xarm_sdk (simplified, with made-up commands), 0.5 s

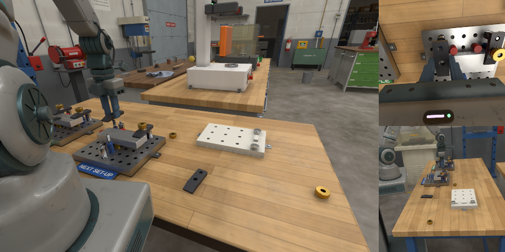R 473 109 112, 1 0 -100, -25 -97 0, 27. Base. Camera -71 -238 342, 89 13 -44, 13 -99 -3
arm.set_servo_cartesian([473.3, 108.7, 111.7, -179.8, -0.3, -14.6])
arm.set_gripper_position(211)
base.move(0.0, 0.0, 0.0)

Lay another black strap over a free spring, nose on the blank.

arm.set_servo_cartesian([474.2, 107.7, 98.5, -179.8, -0.3, -14.8])
arm.set_gripper_position(132)
base.move(0.1, 0.0, 0.0)
